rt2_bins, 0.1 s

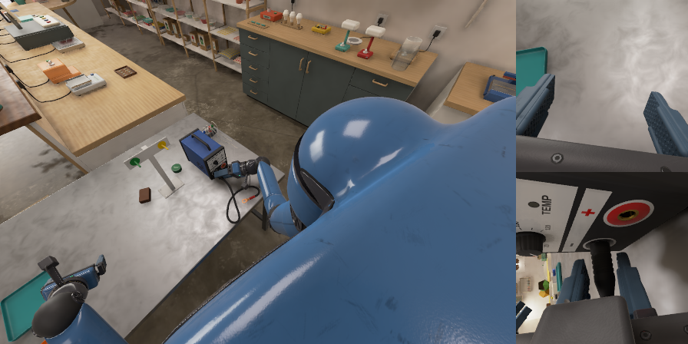R 576 -329 853, 68 65 -34, 0 -47 -88, 32. L 549 225 975, 74 2 -67, -24 -93 -29, 94. Base. Camera 78 -55 1618, 39 -44 -81, -75 -66 0

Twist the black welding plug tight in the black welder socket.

0 127 126 129 128 128 128 147 128 128 128 128 128 128 0 128 128 128
